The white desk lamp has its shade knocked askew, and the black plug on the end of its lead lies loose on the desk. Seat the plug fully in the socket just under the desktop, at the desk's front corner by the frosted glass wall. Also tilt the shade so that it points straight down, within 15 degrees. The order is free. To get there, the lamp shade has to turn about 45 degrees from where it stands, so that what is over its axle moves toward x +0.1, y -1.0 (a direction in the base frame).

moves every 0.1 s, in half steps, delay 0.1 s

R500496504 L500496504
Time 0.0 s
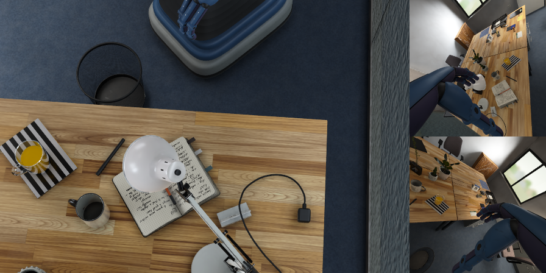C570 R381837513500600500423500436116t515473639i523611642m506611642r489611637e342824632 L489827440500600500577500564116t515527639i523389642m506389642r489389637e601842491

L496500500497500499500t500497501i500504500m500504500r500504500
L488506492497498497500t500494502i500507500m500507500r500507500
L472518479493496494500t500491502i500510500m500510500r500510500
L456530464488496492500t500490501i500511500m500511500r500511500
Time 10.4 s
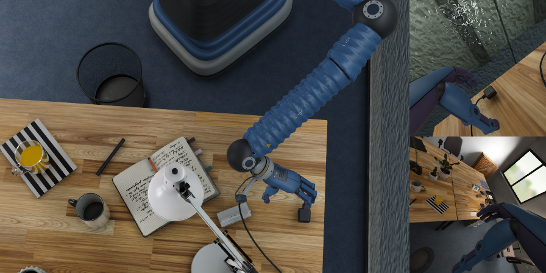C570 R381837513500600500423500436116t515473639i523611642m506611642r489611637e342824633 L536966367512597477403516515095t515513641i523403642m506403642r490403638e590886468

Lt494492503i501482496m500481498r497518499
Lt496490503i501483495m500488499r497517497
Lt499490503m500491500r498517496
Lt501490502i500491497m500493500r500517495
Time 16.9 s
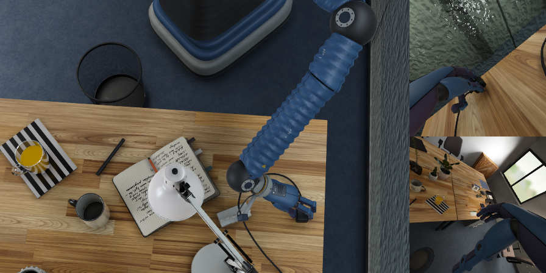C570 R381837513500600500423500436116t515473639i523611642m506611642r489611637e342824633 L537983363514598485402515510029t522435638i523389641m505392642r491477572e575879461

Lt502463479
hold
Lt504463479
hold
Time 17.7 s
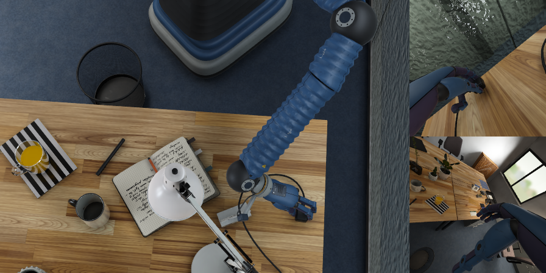C570 R381837513500600500423500436116t515473639i523611642m506611642r489611637e342824633 L537982363514598485402515510030t517436638i525391642m507391642r491477572e577879461

L503428507
L503420507
L501424508
L500442506
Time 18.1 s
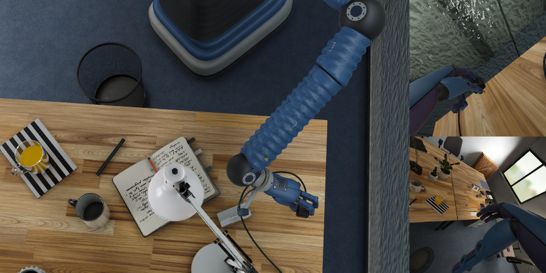C570 R381837513500600500423500436116t515473639i523611642m506611642r489611637e342824633 L537968364514598485402515510030t517436638i525391642m507391642r491477572e583878464

L500464506
L501482504
L501490504
hold
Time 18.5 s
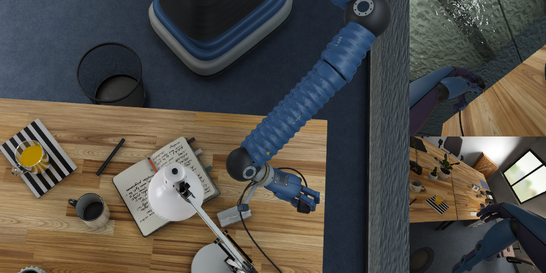C570 R381837513500600500423500436116t515473639i523611642m506611642r489611637e342824633 L537962365514598485402515510030t517436638i525391642m507391642r491477572e584878465

hold
L500488504496502501500
L498480507493504503500
L498470512486508508500
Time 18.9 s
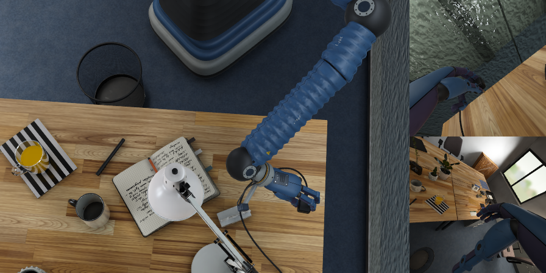C570 R381837513500600500423500436116t515473639i523611642m506611642r489611637e342824633 L537961365513598484402515511030t517436638i525391642m507391642r491477572e587880466

L497462514478512511500
L495460515473514513500
R501496504 L493462516472514515500e557644540
L495466519472514515500e543638543
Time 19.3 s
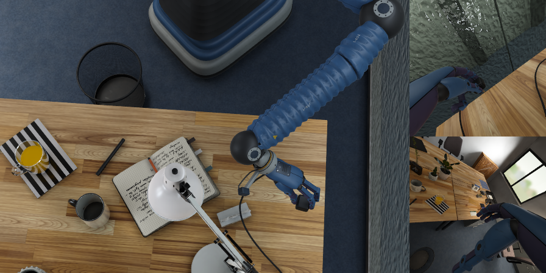C570 R381837513500600500423500436116t515473639i523611642m506611642r489611637e342824633 L535953366502595467402509518030t516436638i525391642m507391642r491477572e600905474

L499464520469514514500e533622545
L498464522468512517500e531610550
L500470528468512517500
R500496504 L502476532469510519500
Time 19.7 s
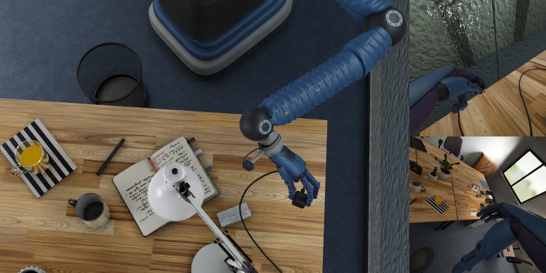C570 R381837513500600500423500436116t515473639i523611642m506611642r489611637e342824633 L533947369489586451403503525030t516436638i525391642m507391642r491477572e606925482

L503482535467510520500
L505488541467508520500e512606568
R501498504 L506494547467506520500e507608572
L506500554468504521500e508602581
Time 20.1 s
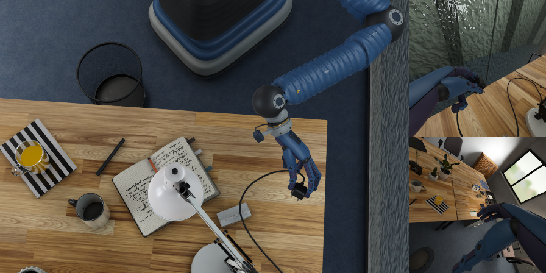C570 R381837513500600500423500436116t515473639i523611642m506611642r489611637e342824632 L533943375475570434405496532030t516436638i525391642m507391642r491477572e610947495

L507510562468502521500e507596588
L507516572468500521500e505594599
L508524581469496521500e499596608
L510532591469492521500e493594614
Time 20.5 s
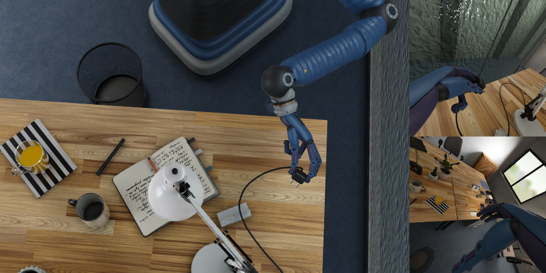C570 R381837513500600500423500436116t515473639i523611642m506611642r489611637e342824632 L534944389464545419407489535030t516436638i525391642m507391642r491477572e611972520

L507540598471488518500e486592622
L505548601474486515500e477586623
L503548600475482512500e470580619
L501552601478478509500e464572611
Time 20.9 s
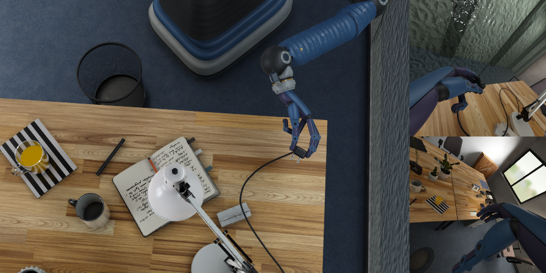C570 R381837513500600500423500436116t515473639i523611642m506611642r489611637e342824632 L536952409468524408406484529030t516436638i525391642m507391642r491477572e607991546

L498552600481476505500e457564605
L496554598484474502500e451558599
L492556595484470498500e446554592
L491554592485468495500e444548582
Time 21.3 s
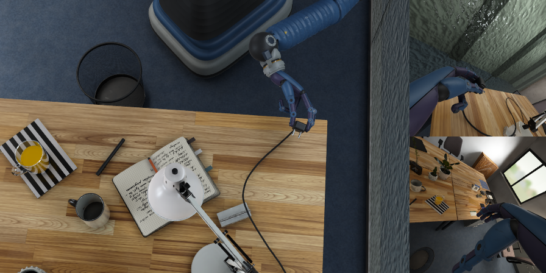C570 R381837513500600500423500436116t515473639i523611642m506611642r489611637e342824632 L536963430485510402402484513030t516436638i525391642m507391642r491477572e597999567

L488552589486468493500e441544573
L488546578490470491500e426548570
L488540563492472490500e430542558
L492528544494478491500
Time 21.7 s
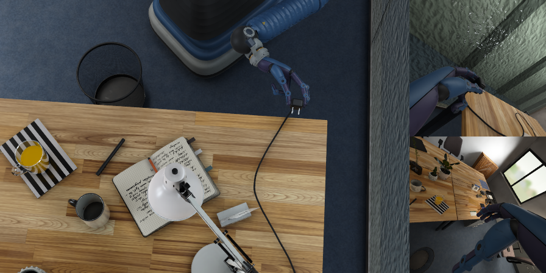C570 R381837513500600500423500436116t515473639i523611642m506611642r489611637e343824632 L535974447508501400401490492030t516436638i525391642m507391642r491477572e583999583

L494518528497486493500
L498508516
hold
hold
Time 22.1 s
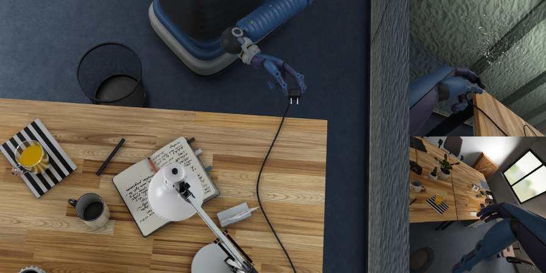C570 R381837513500600500423500436116t515473639i523611642m506611642r489611637e343824632 L535977452517498401402494483030t516436638i525391642m507391642r491477572e580999585

L501496502500498500500
hold
L499498503500500500500
R499504503 L499504503
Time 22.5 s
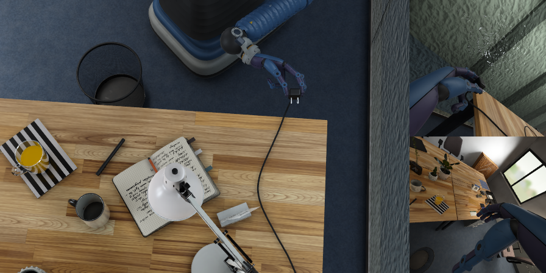C570 R381837513500600500423500436116t515473639i523611642m506611642r489611637e343824632 L535977453518498402402494483030t516436638i525391642m507391642r491477572e580999585

R499518503e491532488 L501516502e502516499
R496534501e486556482 L501530502e503532497
R496550500e484568481 L501544502e502542499
R498550501500500500500e485562484 L499548503500500500500e500540504
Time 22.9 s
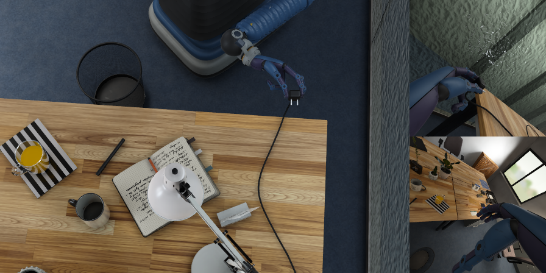C570 R380843513500600500423500436116t515473639i523611642m506611642r489612637e340834629 L535983453517499402402494483030t516436638i525391642m507391642r491477572e580999586

R501544504e489556487 L501544504e500538504
R502536506e491552488 L501538504e502538499
R502534506e491550488 L501534502e501540497
R499538503e490552487 L501536502e501540497
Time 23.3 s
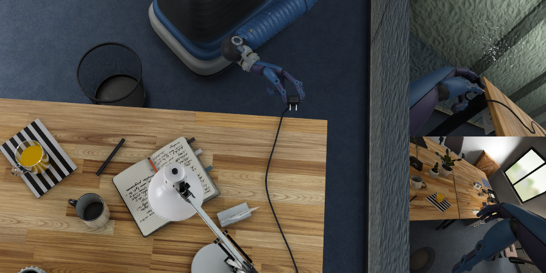C570 R380852512500600500423500436116t515473639i523611642m506611642r489612637e338843627 L535993453517499402402494483030t516436638i525391642m507391642r491477572e581999586

R499540503e490554487 L501538502e499540498
R501536504e490552487 L501536502e501540497
R502534506e490550487 L499536503e501540497
R502532506e490550487 L499534503e500540496
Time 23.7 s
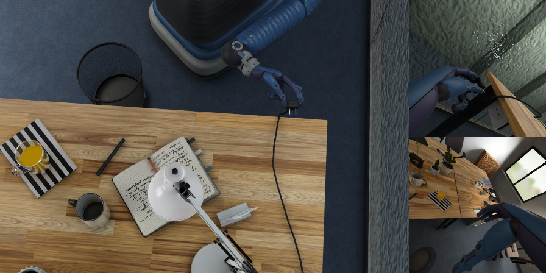C570 R380862512500600500423500436116t515473639i523611642m506611642r489612637e336854625 L535999453517499402402494483030t516436638i525391642m507391642r491477572e581999586

R502530506e492548486 L501532502e500542494
R505520507e497544486 L500522500e502542488
R505506507e498530490 L498510501e500530489
R505494507e500510496 L498498501
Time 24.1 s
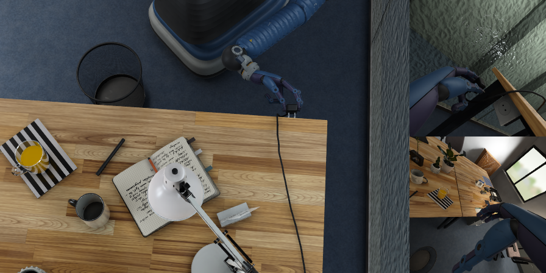C570 R380869513500600500423500436116t515473639i523611642m506611642r489612637e334864623 L535999453517499402402494483030t516436638i525391642m507391642r491477572e581999585

Re499502498 L501492502498500501500
hold
R496504501
hold
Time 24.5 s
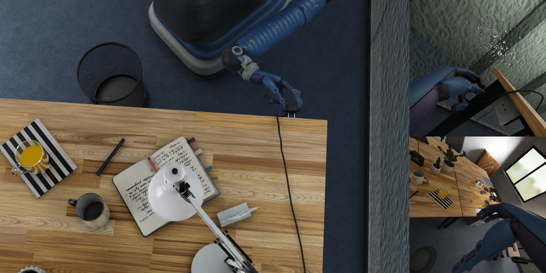C570 R381868513500600500423500436116t515473639i523611642m506611642r489612637e335864622 L535999453517498402402494483030t516436638i525391642m507391642r491477572e581999584

hold
L496500491498502501500
L495500476498504501500
L492500458497506499500e500502461
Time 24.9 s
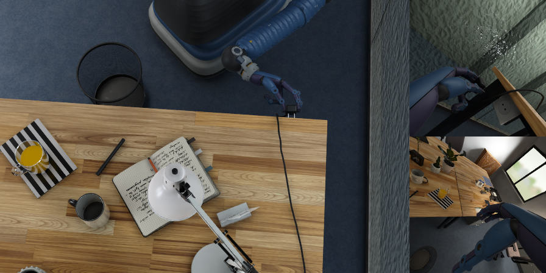C570 R381868513500600500423500436116t515473639i523611642m506611642r489612637e335865622 L534999451516498401402493484030t516436638i525391642m507391642r491477572e581999583

L489502444496506500500e500502451
L491502443496506500500e495504450
L491500450e493506455
L493498455500502500500e489506457
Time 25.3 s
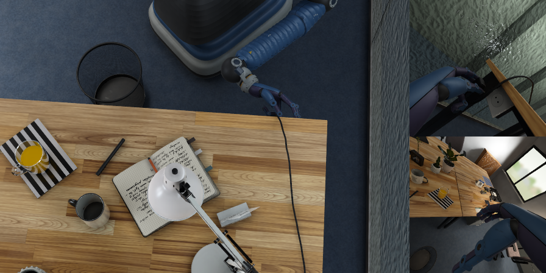C570 R381868513500600500423500436116t515473639i523611642m506611642r489612637e335864622 L532999440512495401401493488030t516436638i525391642m507391642r491477572e581999575

L496494457e490504459
L496496463
L498498473
L499496486
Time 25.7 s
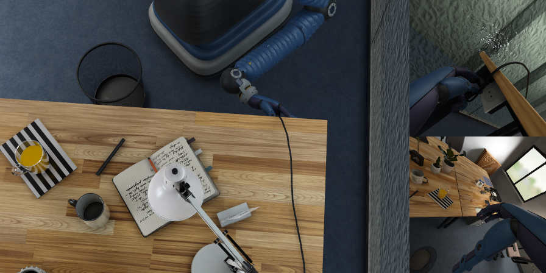C570 R381868513500600500423500436116t515473639i523611642m506611642r489612637e334864622 L531999430512495401401493489030t516436638i525391642m507391642r491477572e578999565

hold
hold
hold
hold
hold
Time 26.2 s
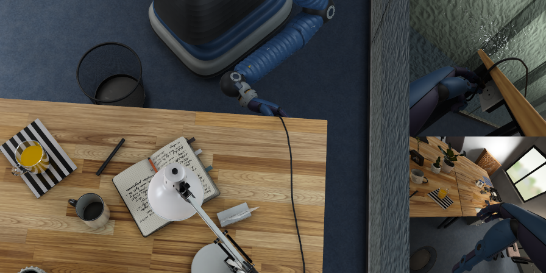C570 R381868513500600500423500436116t515473639i523611642m506611642r489612637e334864622 L531999429512495401401493489030t516436638i525391642m507391642r491477572e578999565

hold
L500498500
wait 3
L500496494
L499494486497502499500
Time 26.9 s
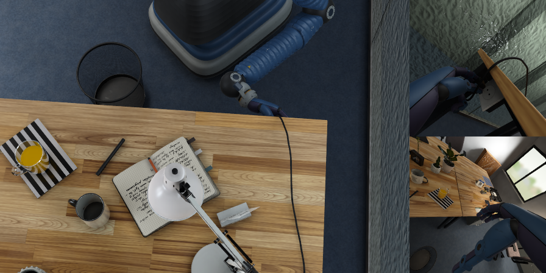C570 R381868513500600500423500436116t515473639i523611642m506611642r489612637e334864622 L531999428512495401401493489030t516436638i525391642m507391642r491477572e577999564

L498494484e489506487
L499494486e476514494
L499494486e468516500
L497494488e468514502
